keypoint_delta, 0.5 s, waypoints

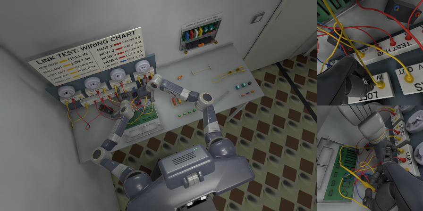R -118 1256 533, 17 98 -1, -98 17 6, 0, tips 20 35 106, 19 55 108, 7 45 63, -10 43 56, -22 42 51. L -320 1261 597, -48 -9 87, -19 -96 -21, 0, tips 9 -43 124, 18 -46 124, 7 -45 64, -10 -43 57, -22 -42 51. Base. Camera 1474, -3 93 36, 100 3 0

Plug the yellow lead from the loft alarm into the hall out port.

R500500500495501501504500500t500512494i502487491m500499501r500500500l500500500 L505499498499500500499500500t506497499i499498500m500501505r500502505l501502504 B500500500
